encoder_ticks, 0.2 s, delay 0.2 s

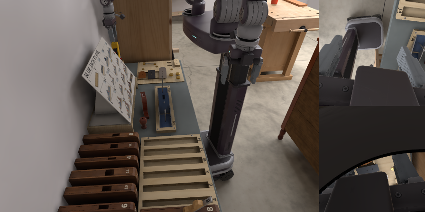R joints 21 51 15 66 0 48 -4, 534 -374 251, 0 0 -100, -30 -95 0, 62. L joints 75 6 23 127 1 25 -2, 132 443 323, 0 -1 -100, 96 -28 0, 94. Torso joints 932. Base. Camera 543 998 716, -16 -77 -62, -97 24 -5
2292,2632,2217,2796,2047,2596,2002,62,2899,2113,2314,3489,2056,2330,2031,94,932,0,0,2048

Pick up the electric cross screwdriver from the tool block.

2287,2639,2218,2792,2046,2593,1990,62,2899,2113,2314,3489,2056,2330,2031,94,932,0,0,2048
